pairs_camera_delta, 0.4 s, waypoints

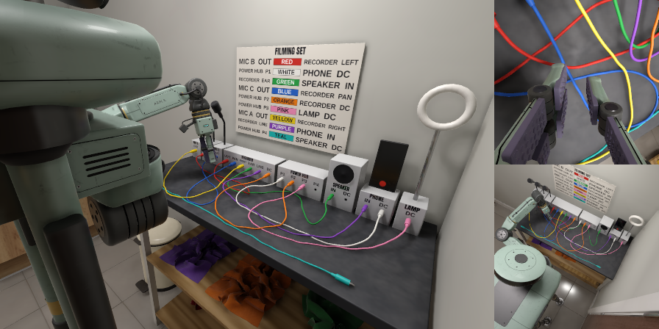R -132 -24 884, 19 95 24, 35 16 -92, 19. Base. Camera 1252, 3 -93 -37

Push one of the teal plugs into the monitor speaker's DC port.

position x=+87 y=+49 z=-111 rotation rx=+2.4 ry=+14.2 rz=+5.8
